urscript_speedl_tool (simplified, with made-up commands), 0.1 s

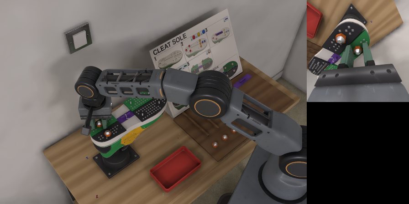R -185 892 661, 0 100 0, -100 0 -4, 27. Camera 1118, -1 77 64, 100 1 0

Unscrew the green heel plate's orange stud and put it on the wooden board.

speedl(in_tool([-0.004, 0.001, 0.002, 0.00, -0.01, 2.20]), a=5)
rq_move(183)
